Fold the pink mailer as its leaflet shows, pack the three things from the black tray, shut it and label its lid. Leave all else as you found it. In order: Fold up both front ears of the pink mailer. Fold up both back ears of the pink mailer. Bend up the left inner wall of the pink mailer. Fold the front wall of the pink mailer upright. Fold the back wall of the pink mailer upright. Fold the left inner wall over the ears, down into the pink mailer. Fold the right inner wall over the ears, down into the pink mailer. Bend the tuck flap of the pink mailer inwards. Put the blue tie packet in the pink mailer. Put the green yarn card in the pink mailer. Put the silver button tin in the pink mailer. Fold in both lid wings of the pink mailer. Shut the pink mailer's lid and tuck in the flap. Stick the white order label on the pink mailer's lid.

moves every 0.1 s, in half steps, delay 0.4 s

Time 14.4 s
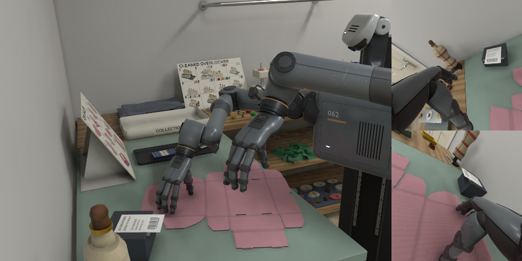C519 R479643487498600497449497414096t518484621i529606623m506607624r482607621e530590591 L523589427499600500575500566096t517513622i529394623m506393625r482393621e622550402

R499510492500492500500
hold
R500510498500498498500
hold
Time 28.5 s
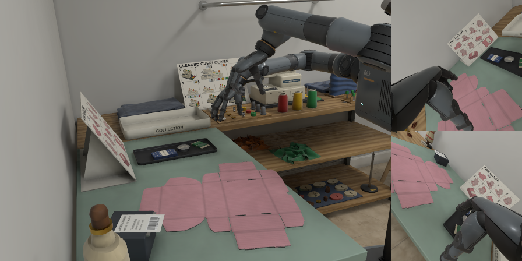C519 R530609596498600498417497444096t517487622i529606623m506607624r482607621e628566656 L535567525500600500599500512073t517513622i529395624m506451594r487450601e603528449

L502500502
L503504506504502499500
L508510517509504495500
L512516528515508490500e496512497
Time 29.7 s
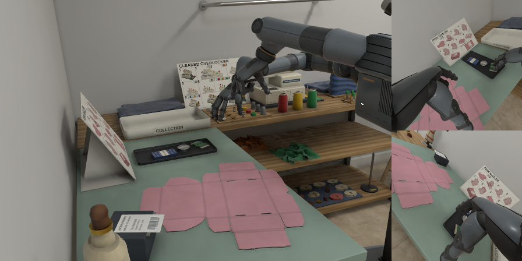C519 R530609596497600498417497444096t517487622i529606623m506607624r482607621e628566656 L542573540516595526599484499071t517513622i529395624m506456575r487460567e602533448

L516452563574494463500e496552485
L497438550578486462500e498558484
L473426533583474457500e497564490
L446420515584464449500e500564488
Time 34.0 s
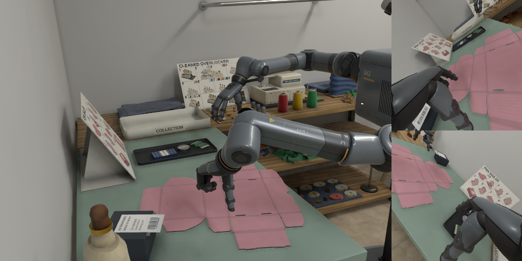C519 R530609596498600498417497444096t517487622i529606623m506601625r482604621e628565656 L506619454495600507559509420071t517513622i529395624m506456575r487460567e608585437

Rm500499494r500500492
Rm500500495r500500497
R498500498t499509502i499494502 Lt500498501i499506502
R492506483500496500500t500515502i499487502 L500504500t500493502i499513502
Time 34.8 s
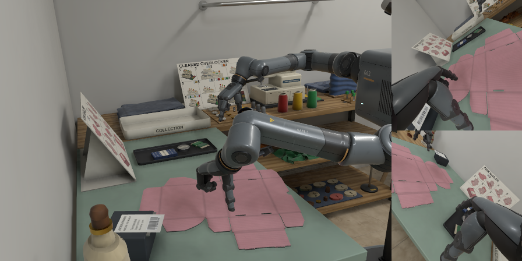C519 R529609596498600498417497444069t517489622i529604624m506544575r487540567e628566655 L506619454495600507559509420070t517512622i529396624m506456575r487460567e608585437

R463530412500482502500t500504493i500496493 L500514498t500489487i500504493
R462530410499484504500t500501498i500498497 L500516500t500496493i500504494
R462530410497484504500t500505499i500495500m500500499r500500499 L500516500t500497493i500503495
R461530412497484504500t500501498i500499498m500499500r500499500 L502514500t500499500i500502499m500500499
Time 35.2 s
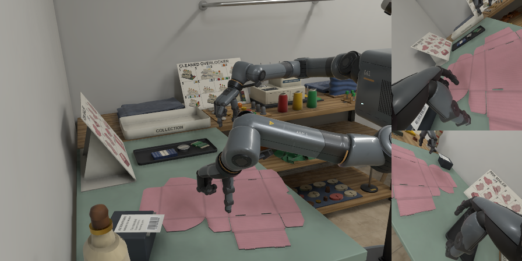C519 R524613585497600497421496438040t517509617i527586621m506544575r487540567e619575651 L506622454495600507559509420047t517499624i527414621m506456575r487460567e608586438

R463530412498484502500t500503499i500498499m500500499r500500499 L502512500t500493499i500505500m500500497r500500498
R465528417498484502500t500506499i499494498m500500497r500500498 L500510500t500499500i500501500m500500499r500499500
R466528421497484504500t500499500i500500498m500500501r500501500 L500510498502500498500t500497499i500503499r500500499
R469524431497488504500t500499500i500500499m500500501r500500501 L500508500t500495499i500505498m500500497r500500497
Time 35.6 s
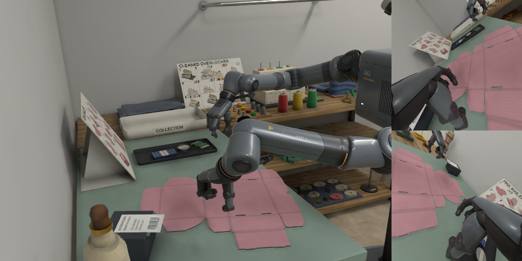C519 R516620565497600496430495429033t517513611i527581615m506544575r487540567e605585638 L506625454494600507559509420034t517489613i527421612m506456575r487460567e608587438

R473520442500490502500t500502499i500498499m500500499r500500499 L500506500500500500500t500494499r500500497
R480514457500492502500t500498500i500502499m500500501r500500501 L500506500t500503498i501496500m500500502r500500502
R486510468498494502500t500497500m500500501 L500506500r500500503
R492504483
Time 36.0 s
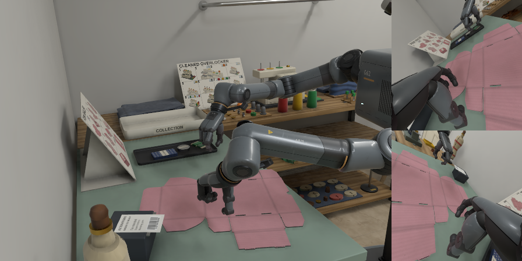C519 R508627547496600494440493421026t517517610i527576613m506544573r487540565e594589624 L506628454495600507559509420030t517486612i527423612m506456574r487460566e608587439

hold
R500500500 Li500499500
L502500500
hold
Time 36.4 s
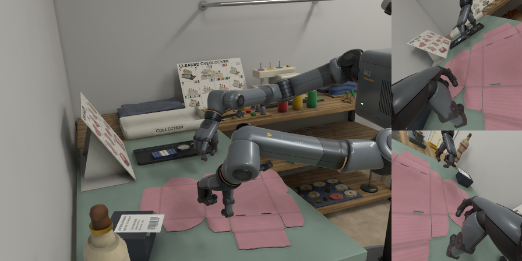C519 R504630536496600493445492417030t517515610i527578611m506543575r487540566e589590614 L506629454495600507559509420029t517485610i527423611m506456574r487460566e608588439

R500504500 L500502500
R502524500 L500522498
R502548500 L500548498
R500562500 L500562498
R498562500 L498564498
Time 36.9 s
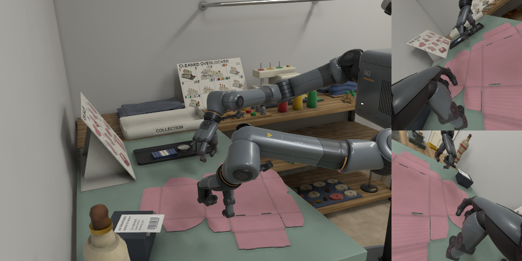C519 R503630535496600492445491417032t517513610i527580611m506544575r487540567e588590613 L506629454495600507559509420032t517487610i527421611m506456575r487460567e608588439

R502552500 L500552498
R502536500 L500536498
R500518500502498502500 L500518500
hold
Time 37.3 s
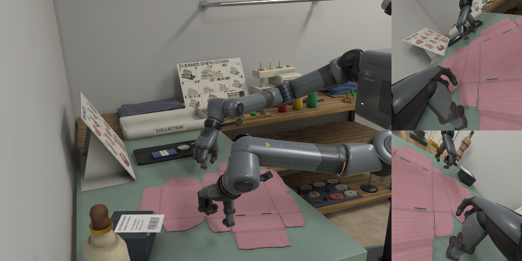C519 R503639535496600492445491417032t517513610i527580611m506544575r487540567e590593612 L506638453495600507559509420032t517487610i527421611m506456575r487460567e607590441

hold
R499506490 L499506508
R500502484 L498502516
R500502484t500499501 L498502516
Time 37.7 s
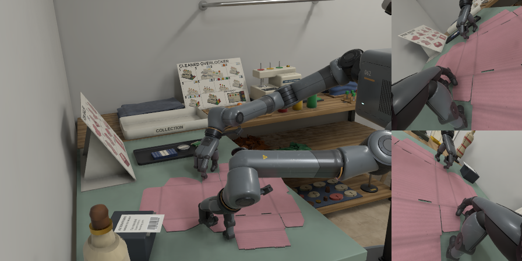C519 R503646535495600493445491417031t517514609i527580611m506544575r487540567e590596610 L506645453495600507559509420032t517487609i527421611m506456575r487460567e606590444

R499500490e496494499 L499500510
R501492494 L499492506
R501484496 L499482504e506496487
R501474494 L499472504
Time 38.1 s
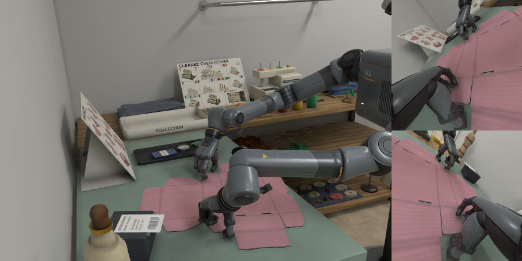C519 R503646534495600493446492416032t517513609i527580611m506544575r487540567e590596609 L505645455495600507559508420032t517487609i527421611m506456575r487460567e606591444

R501466492 L501468508
R500464488 L500466514
R500468482 L500468518
R501470474 L499468524
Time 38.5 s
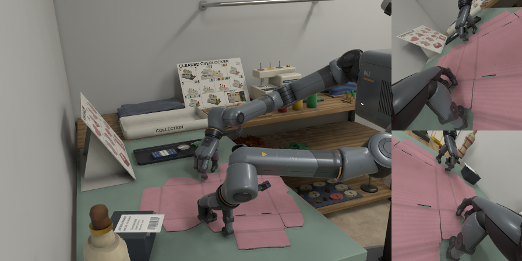C519 R503645532495600493446492416032t517513610i527580611m506544575r487540567e589595609 L505643456495600507560509420032t517487610i527421611m506456575r487460567e607591443

R502470468500502500500 L500470530500498500500
R501472462498508500500 L499474538500494500500
R500478458498512500500 L496478544500488500500
R499486449500516500500 L495486552500482500500
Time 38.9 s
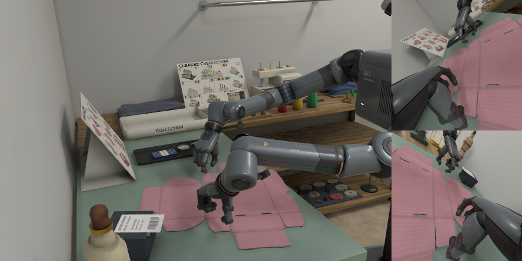C519 R503638530495600493446492416032t517513610i527580611m506544575r487540567e588593609 L505636459495600507559509420032t517487610i527421611m506456575r487460567e608591441

R498494443500522500500 L495496556500478500500
R498506443500528502500 L493508556500472500500
R495516449500534502500 L491518549500466500500
R495526461500540502500 L493526539500460502500
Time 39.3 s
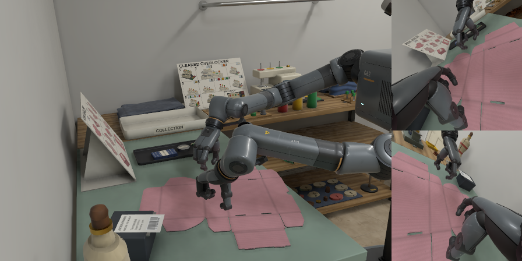C519 R504632522495600493442491419032t517513610i527580611m506544575r487540567e586591604 L505630467495600507563508423032t517487610i527421611m506456575r487460567e609592440

R496530471498544502500 L494532531500458502500
R497536479498540502500 L497538522502460500500
R496536485500532502500e508514469 L496536514502466500500
R499524492500520502500 L499522508500480502500
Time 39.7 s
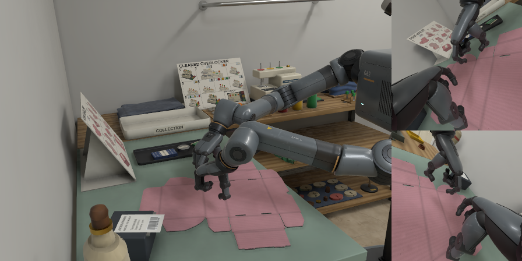C519 R503633510494600494426492433032t517513610i527580611m506544575r487540567e585593594 L503632478494600505578508438032t517487610i527421611m506456575r487460567e610597442

L500508502
hold
hold
R497472506502494498500 L498468498500506498500
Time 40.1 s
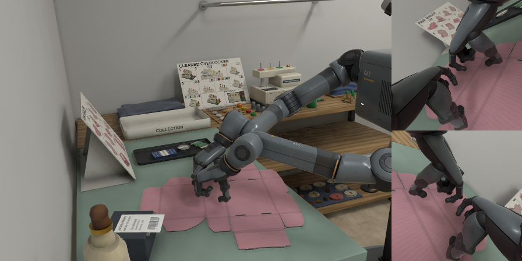C519 R502640505492600496410492457032t517513610i527580611m506544575r487540567e586598586 L502639483493600504593508463032t517487610i527421611m506456575r487460567e613604446

R500440514502488498500 L501438490498512498500
R516418532500480498500 L517418476498522498500
R536422551501470496500 L540420459498530498500
R561450569503464496500 L567446440500536498500
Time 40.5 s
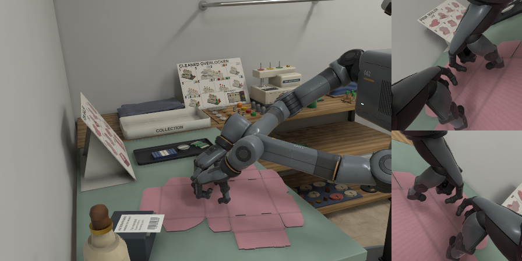C519 R502641505492600496409491460032t517513610i527580611m506544575r487540567e587598585 L502640483492600503594509466032t517487610i527421611m506456575r487460567e614604446

R584482580502462498500e535504618 L588482427500540498500
R596502583500460498500 L601500423500540498500
R601510578500462498500 L605508427502536498500
R606522565500470498500 L608522444502530498500
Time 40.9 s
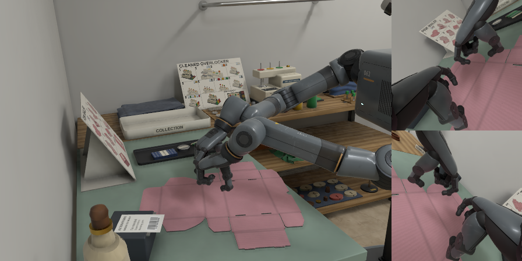C519 R505627511493600496416492447032t517513610i527580611m506544575r487540567e585594596 L506625478493600503587507452032t517487610i527421611m506456575r487460567e613598440

R607534547500478498500 L610534462502522498500
R599540529498486498500 L602538475502514500500
R586538520498490498500 L587536483502510500500
R567530515500492498500 L566530489500508498500
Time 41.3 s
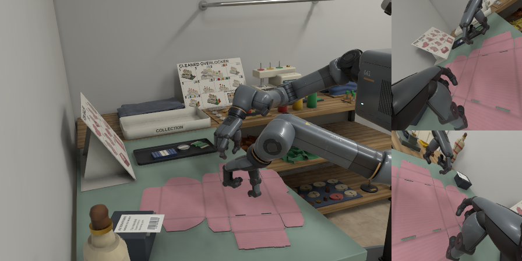C519 R524625528494600495434492425032t517513610i527580611m506544575r487540567e595595620 L526623463494600505571508430032t517487610i527421611m506456575r487460567e629599425

R547522510500494498500 L547522492500506498500
R526512505 L525512497
L508504499
hold
